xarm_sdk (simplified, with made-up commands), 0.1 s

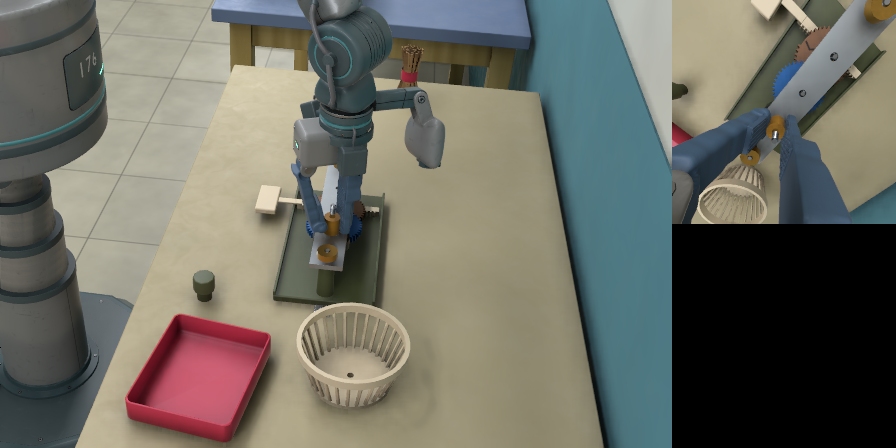R 583 -253 81, 0 0 -100, 92 40 0, 18. Camera 656 -1173 771, -7 80 -60, 99 12 5
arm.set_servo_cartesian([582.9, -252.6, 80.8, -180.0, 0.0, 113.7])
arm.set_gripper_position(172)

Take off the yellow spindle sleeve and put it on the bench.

arm.set_servo_cartesian([583.1, -252.6, 92.6, -179.9, 0.0, 113.7])
arm.set_gripper_position(0)
